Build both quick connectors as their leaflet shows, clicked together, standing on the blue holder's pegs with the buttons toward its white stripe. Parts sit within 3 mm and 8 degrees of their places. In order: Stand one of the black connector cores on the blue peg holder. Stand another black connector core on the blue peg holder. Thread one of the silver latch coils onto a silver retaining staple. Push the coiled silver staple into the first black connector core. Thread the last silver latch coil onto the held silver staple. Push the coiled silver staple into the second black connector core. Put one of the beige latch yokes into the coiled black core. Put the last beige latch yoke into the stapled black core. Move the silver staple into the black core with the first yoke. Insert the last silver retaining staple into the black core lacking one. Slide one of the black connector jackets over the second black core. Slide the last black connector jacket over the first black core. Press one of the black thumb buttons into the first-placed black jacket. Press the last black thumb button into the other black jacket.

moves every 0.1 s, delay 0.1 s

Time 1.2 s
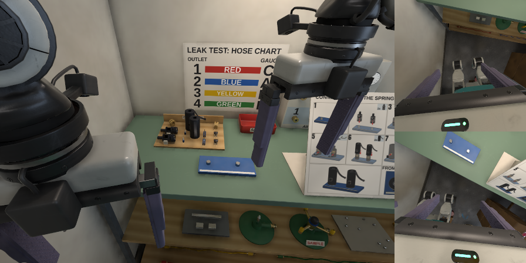C534 R542553317500600500597500523128e607520299 L468566283500600500597500523128e422465234

hold
R500498500 L500498500
R500492500e500492500 L500492500e500492500
R500483500e500483500 L500483500e500483500
R500477500e500478500 L500477500e499479499
R500475500e499478501 L500475500e499480498
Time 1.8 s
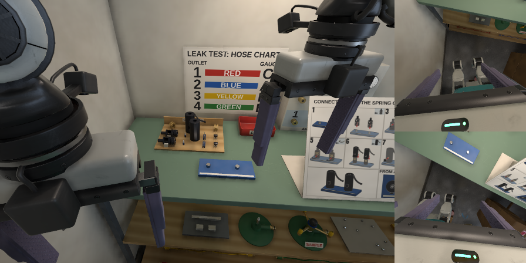C534 R543555311500600500597500523128e608523292 L470567276500600500597500523128e423468227

R500478500e499480501 L500478500e499480499
R500480500e500480500 L500480500e500480500
R500480500e500480500 L500480500e500480500
R500481500e500480500 L500481500e500480501
R500481500e500480500 L500481500e500480501
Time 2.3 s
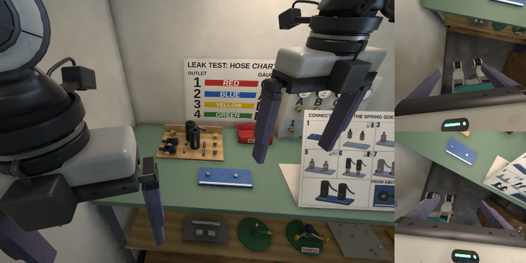C535 R543552312500600500597500523128e607519294 L470564278500600500597500523128e423465228

R500483500e501481500 L500483500e501480501
R500488500e502485499 L500488500e502482502
R500496500 L500496500
hold
hold
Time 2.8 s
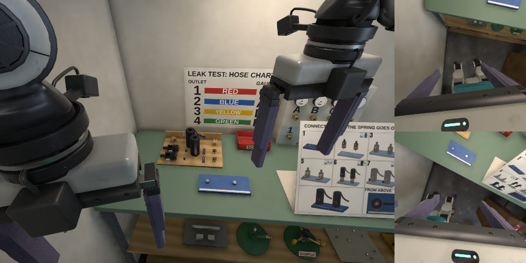C534 R544558315500600500597500524128e608524297 L470570279500600500597500524128e424469230

hold
hold
B502500497
B509500485
B519499467
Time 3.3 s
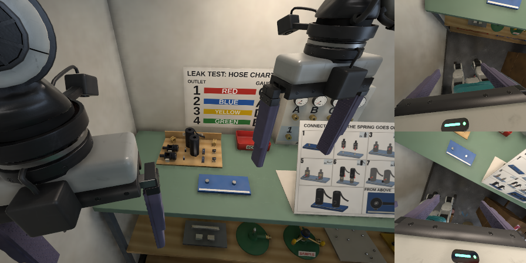C534 R545557315500600500597500523128e609524297 L471570280500600500597500523128e424469232

R501501502 B528499451
B532499443
L501500501 B531498444
B526498454
B517499470
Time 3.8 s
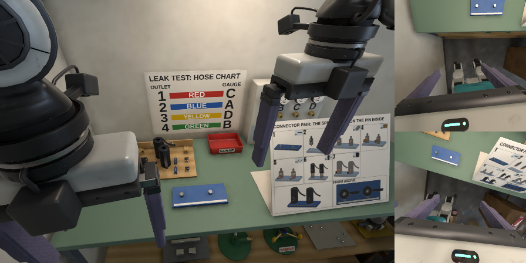C535 R549559314500600500598500520128e612525293 L474571282500600500598500520128e425470235

B507500488
L498499498
R499499498
L500500500
hold
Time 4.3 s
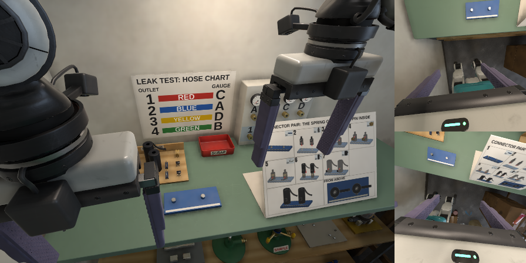C534 R544557315500600500597500524128e609523298 L470569280500600500597500524128e424468231

hold
hold
B500500499
B500500491
B500500476
R501500500 B500500461
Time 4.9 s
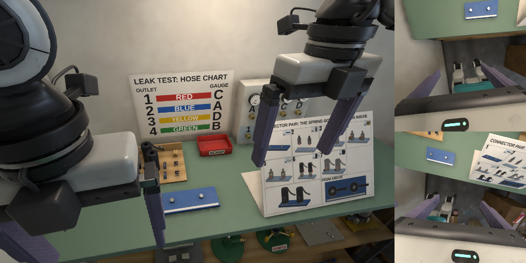C534 R545557315500600500597500523128e609523297 L471569280500600500597500523128e424468231

B500500448
L501500500 B500500439
R501500499 B500500433
B500500431
B500500433
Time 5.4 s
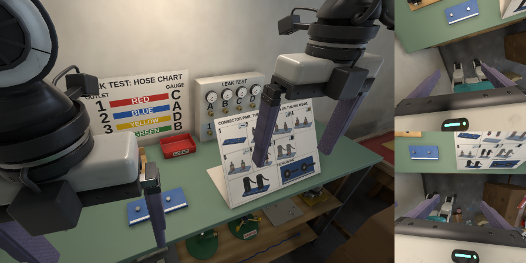C534 R543557315500600500598500520128e605524298 L468569284500600500598500520128e419468234

B500500438
B500500447
B500500460
B500500475
R499500501 B500500490
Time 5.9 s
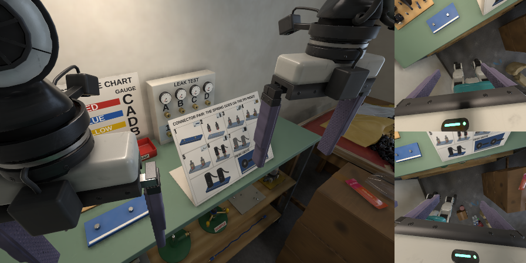C534 R546556311500600500598500521128e610523292 L472568278500600500598500522128e424467230

R498500501 L499500500
hold
hold
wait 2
L500501500
L500502499499501501500
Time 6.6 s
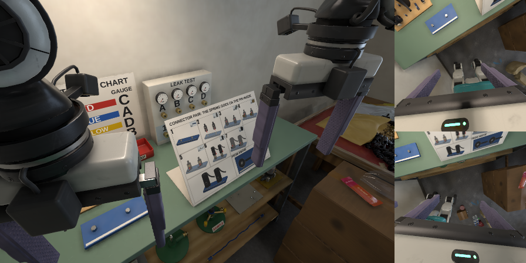C534 R544557315500600500597500523128e609523297 L471569280500600500597500523128e424468232

L500504499499502501500e497503508
L501507499499504501500e494506512
L501509498498505502500e494507515
L501510498498506502500e494509518
L502511499498506502500e493511521
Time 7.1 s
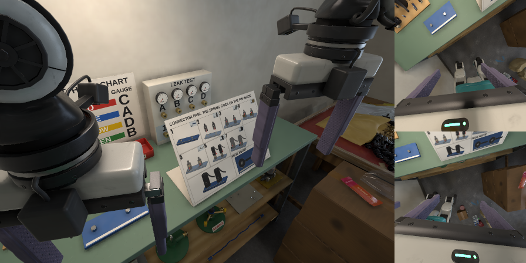C534 R544556312500600500597500523128e609523294 L471571277498600498598503518128e422469234

L503513499498507502500e492514524
L504514500499508502500e491517526
L506515502500509501500e490520528
L508515503500509500500e489524529
L511515504501509499500e489527530
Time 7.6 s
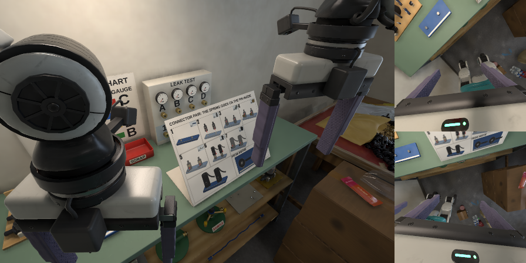C534 R544557315500600500597500523128e609523297 L474580280493600496600507501128e417481254

L513514507502508498500e488531530
L515514509504507496500e488534528
L518513511505506494500e488538527
L520511512505504493500e488541525
L522510515506502492500e489544523
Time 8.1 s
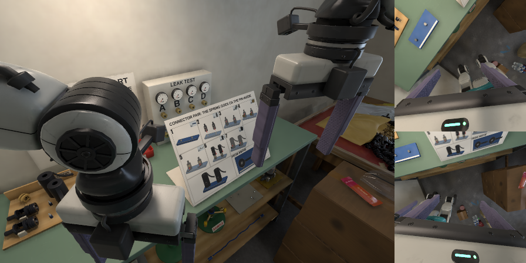C534 R544557315500600500597500523128e609523297 L482588284500600503599500488128e411501269

L522508518507500491500e488546519
L521506520508498489500e489549515
L520504522508495488500e490552512
L518502524507493488500e493552509
L515501526507490488500e494550505
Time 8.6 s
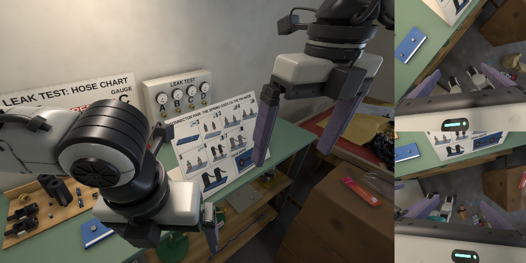C534 R544557315500600500597500523128e609523297 L493591295519597516598483491128e406529277

L510500527507488488500e493548501
L505500527506486488500e495548497
L500501528506485489500e496548494
L494502528505484490500e497544491
L489504526504483491500e496541488
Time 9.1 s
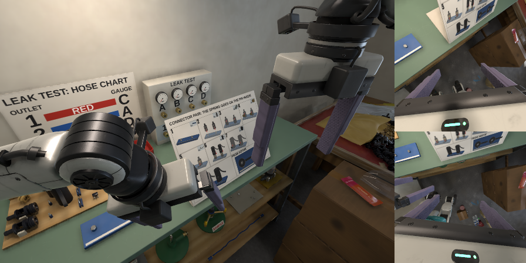C534 R544556312500600500597500523128e609522294 L497590306532589531593464510128e403549274

L486506525503482492500e497539487
L483507523503482493500e499534487
L480507520502483494500e499530486
L479508517501484495500e500527486
L479509514501486496500e500524486
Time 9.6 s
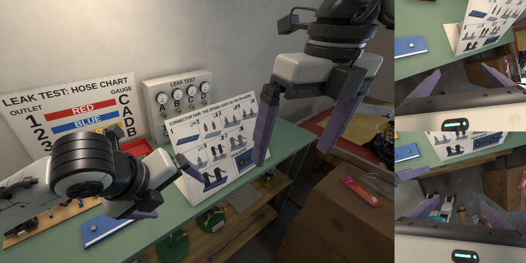C534 R544557315500600500597500523128e609523297 L488594322532583546578450537128e402570269

L481509511501487497500e501519488
L483508509500489498500e501516490
L485507506500491499500e500513491
L489506504500493499500e500509493
L493504503500496500500e500505496
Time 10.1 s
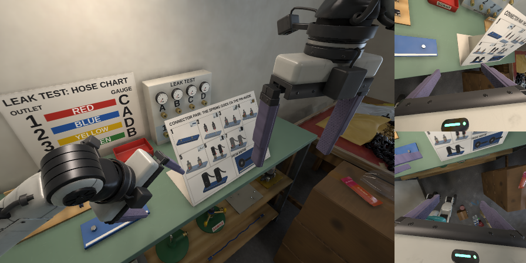C534 R544556312500600500597500523128e609523294 L478598325525581553565445553128e402580260

hold
hold
hold
L500498501504497499460
L501497503509494498460
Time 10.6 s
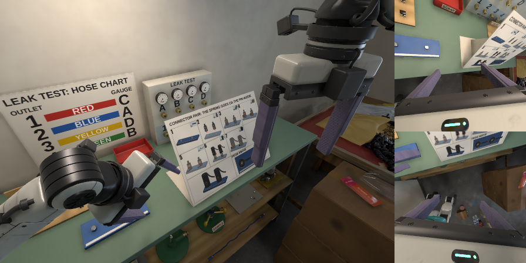C534 R544557315500600500597500523128e609523297 L476600329523580556561444555128e402582261

L501496505511492498460
L502493507512490499500
L504491508512488498460
L505488509512487497460
L505486511512487497460
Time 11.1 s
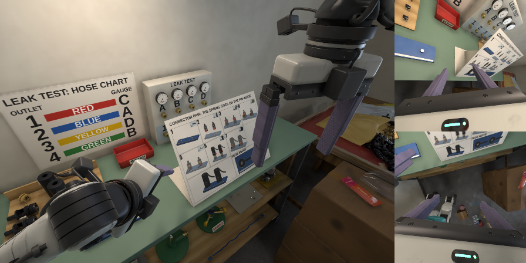C534 R544556312500600500597500523128e609523294 L477596330514566574549431553067e405586257

L504485512511486497467
L503484512510485497500
L502482512509484497500e526500515
L500481513507484496500e526496516
L497482513505484495500e525496514
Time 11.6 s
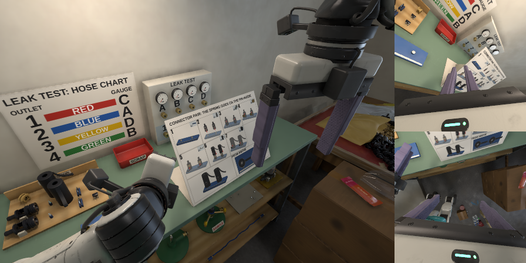C534 R544556312500600500597500523128e609523294 L479586336494550586530419549024e417589262

L492483512504483494500e523495512
L488483511502483493500
L484485510500484492500
L479488508499485491500
L472491506497486490500
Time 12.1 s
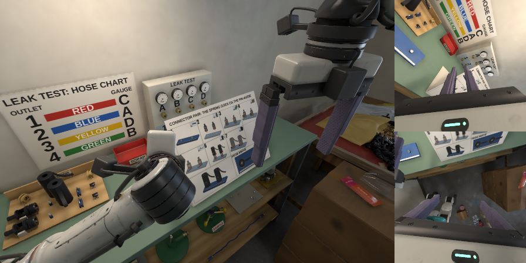C534 R544557315500600500597500523128e609523297 L472578346472550582500415552024e431586272

L466494505495487489500e496496502
L460497503494489488500e488498499
L455500501494492489500e484503494
L451504498495494491500e478507489
L449505497496496493500
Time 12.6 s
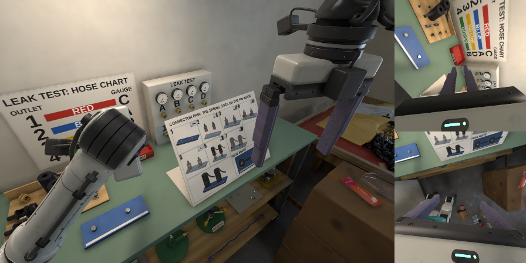C534 R544557315500600500597500523128e609523297 L452577347470563571474423558024e427586271

L449508496496497493500
L449510495496497494500
L450512494496498494500e472506480
L450513494496499494500e472504479
L451514493496499494500e476505478
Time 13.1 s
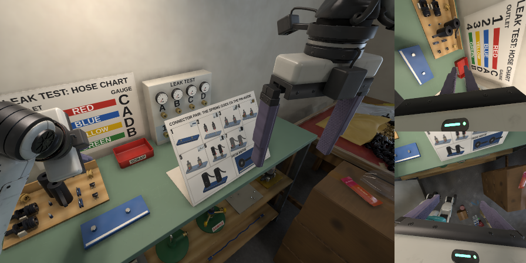C534 R544557315500600500597500523128e609523297 L421582344477573564461433563024e410590260

L452516492496499495500e478505477
L452517492497499495500e479504477
L452519492497499494500
L453520492496500494500
L454521491496501494500
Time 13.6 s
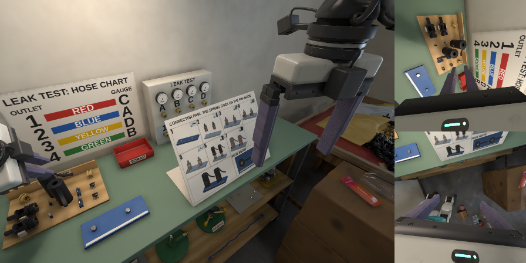C534 R544556312500600500597500523128e609523294 L394592337485580558453442567024e398591245

L455523490497501494500
L456525490497501494500
L458527491496501493500
L460529491496501493500
L463532491496502492500
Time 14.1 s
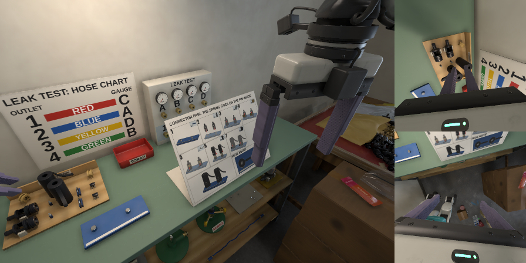C534 R544556312500600500597500523128e609523294 L370606332498585553448454572024e392590237

L469535492496503491500
L480535494496503492500
L490533497497503494500
L496527499
L499521500
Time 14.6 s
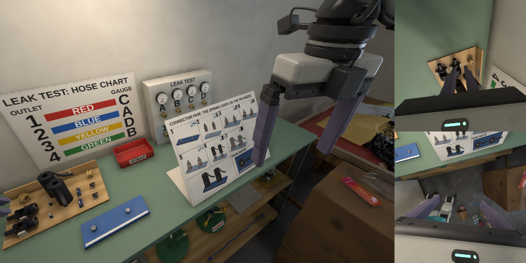C534 R544556312500600500597500523128e609523294 L360623329512587547447465577024e390588237

L500513499
hold
hold
hold
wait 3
L498504498499499499500
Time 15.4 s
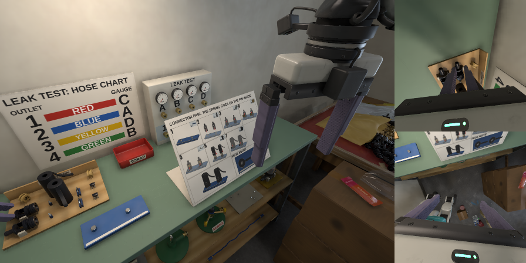C534 R544556312500600500597500523128e609523294 L360627329511587547447465577024e391590236

L496509496
L496511497
L499511499
L500508500
L500504500
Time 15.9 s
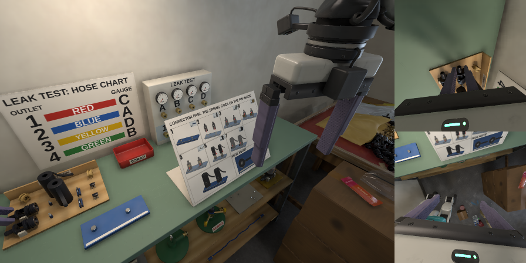C534 R544556312500600500597500523128e609523294 L359632328512588547446466577024e391591235

L500502500
L500501500500499500476
hold
hold
hold
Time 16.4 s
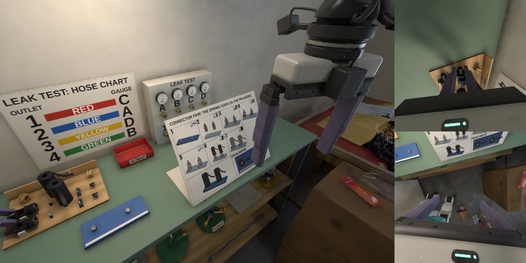C534 R544556312500600500597500523128e609523294 L359633328512588547445466576024e392591235

hold
hold
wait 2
L500493500e496496499
L500486500
L500484500
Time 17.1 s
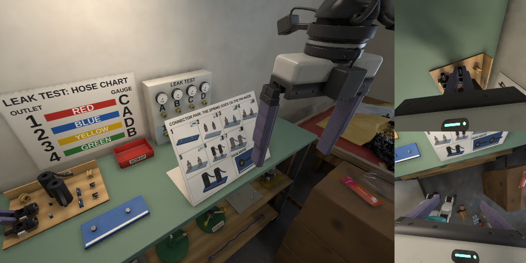C534 R544557315500600500597500523128e609523297 L359632330511588547445466576013e391591237

L500485500
L499484500499502502500
L498481500498504506500
L497474500497505510500
L496468500496507513500
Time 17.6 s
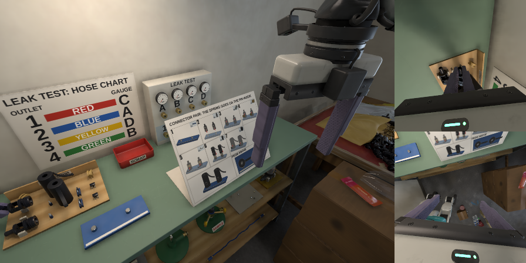C534 R544556312500600500597500523128e609523294 L359621328508589545450465579013e388586237

L495464501496508514500
L497464502496509515500
L500466503496510515500
L504467503497510515500
L510471504498510515500
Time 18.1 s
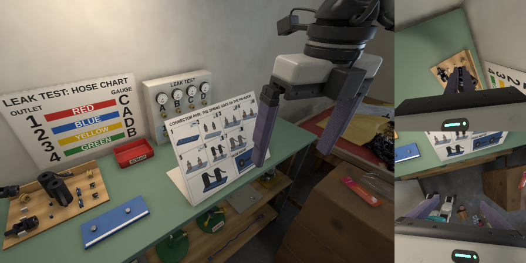C534 R544556312500600500597500523128e609523294 L357602329489592538475460588013e385578242

L517476504498510515500
L524481503497510514500
L531486503498511514500
L536491504499511514500
L537497503499511514500
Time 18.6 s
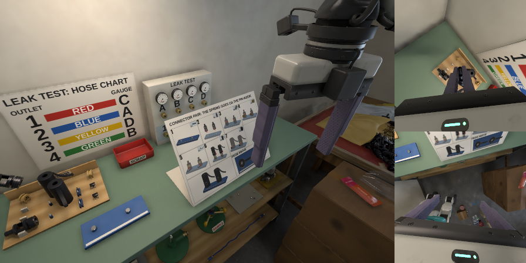C534 R544557315500600500597500523128e609523297 L370592333470587539505460592013e386578247

L534500502499511513500e503503502
L532502502499512513500
L531503502499512513500
L533506502500512513500
L535507502501512513500
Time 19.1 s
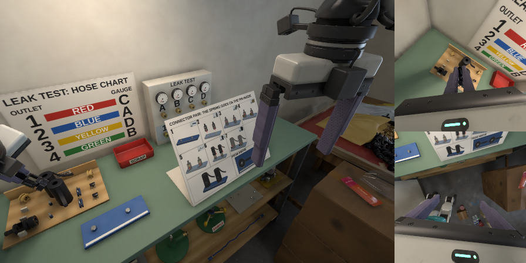C534 R544556312500600500597500523128e609523294 L389591332457578546535467588013e388580245

L537508502501513513500
L538509502501513512500
L539510502502513512500
L540511502502513512500e507506502
L540512502502514511500e507506502
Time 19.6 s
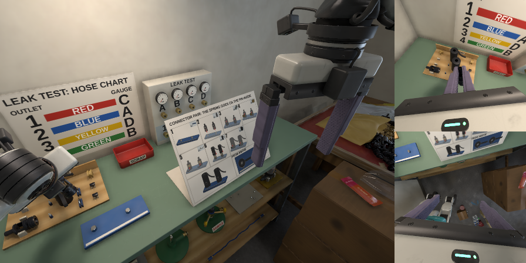C534 R544557315500600500597500523128e609523297 L410597335452565559562477575013e393586248

L540512502503514511500e508508501
L540513502504514511500e508508501
L539513502504515510500
L536513501504515510500
L533511501505515509500
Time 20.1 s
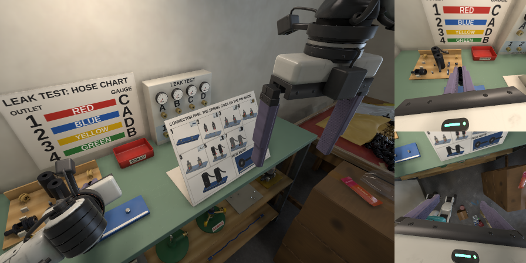C534 R544557315500600500597500523128e609523297 L430603336457552574582487556013e397589249

L530510502505514509500
L524508502505514508500e495499494
L517505502506514507500e490496492
L510507501505511505500e489497490
L505512500503507503500
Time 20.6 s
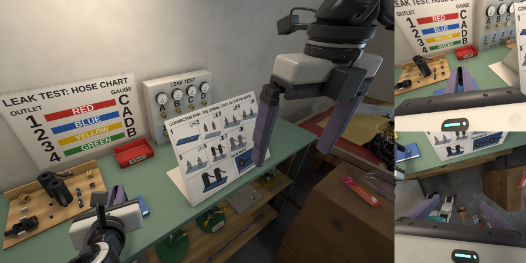C534 R544557315500600500597500523128e609523297 L444608337472538588595498532013e396591246

L502517500
L501519500500501501500
L500512500
hold
hold
